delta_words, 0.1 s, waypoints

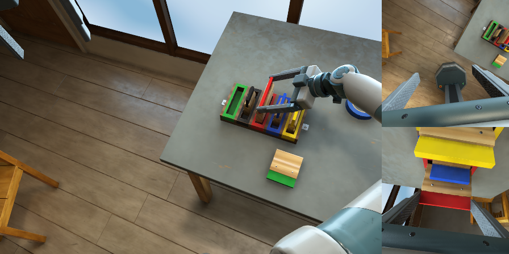R 130 888 561, -71 63 33, -41 1 -91, 120. L -338 427 426, 0 100 0, 98 0 21, 128. Camera 1837, -12 88 45, 99 14 0

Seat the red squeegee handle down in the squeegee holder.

R right 1 down 9 near 1 tipaway 0 close 20 L down 1 tipaway 0
